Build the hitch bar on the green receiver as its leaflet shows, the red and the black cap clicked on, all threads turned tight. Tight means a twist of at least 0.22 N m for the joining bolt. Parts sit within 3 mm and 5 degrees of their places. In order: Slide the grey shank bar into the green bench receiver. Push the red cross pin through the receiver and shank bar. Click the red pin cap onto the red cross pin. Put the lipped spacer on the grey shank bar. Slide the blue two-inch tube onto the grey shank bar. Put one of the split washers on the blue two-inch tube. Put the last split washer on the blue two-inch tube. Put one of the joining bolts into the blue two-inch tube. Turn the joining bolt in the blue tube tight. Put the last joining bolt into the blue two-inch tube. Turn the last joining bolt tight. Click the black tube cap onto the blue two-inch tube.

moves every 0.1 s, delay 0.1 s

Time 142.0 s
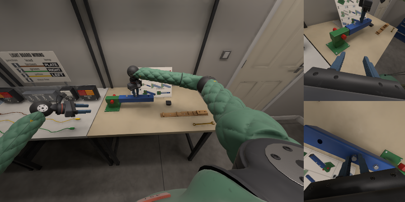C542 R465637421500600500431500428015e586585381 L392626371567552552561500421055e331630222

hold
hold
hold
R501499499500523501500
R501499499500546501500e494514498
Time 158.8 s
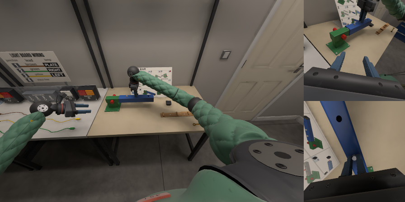C542 R465638421499600500493500400013e576619370 L392626371567552552561500421055e331630222

R501499499500499499515
hold
hold
hold
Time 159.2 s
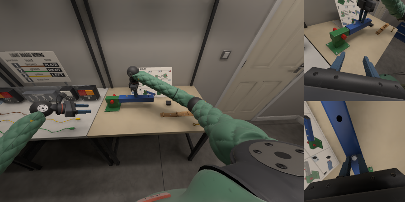C542 R465638421500600500494500400028e575619370 L393626371567552552561500421055e331630222

hold
R503489499
R505476498e500487507
R518467494502496499500e521465513
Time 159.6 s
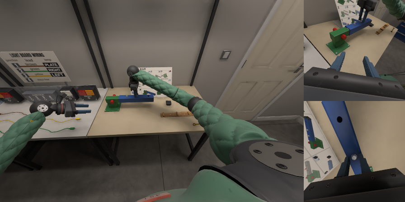C542 R466634421500600500494500400028e576616371 L393626371567552552561500421055e331630222

R537466487503489497540e544449513
R554471484505480494540e556451506
R561481482507472492540e556467495
R563489483508467490540e556475488
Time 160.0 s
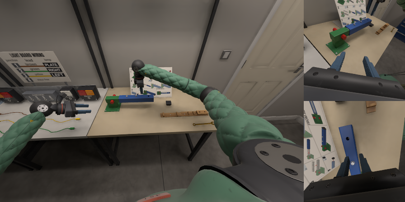C542 R485623415507599510521508403052e599597373 L393626371567552552561500421055e331630222

R562495485509466490528
R564502488509465489500
R563507490509466489500
R560514494509466489500
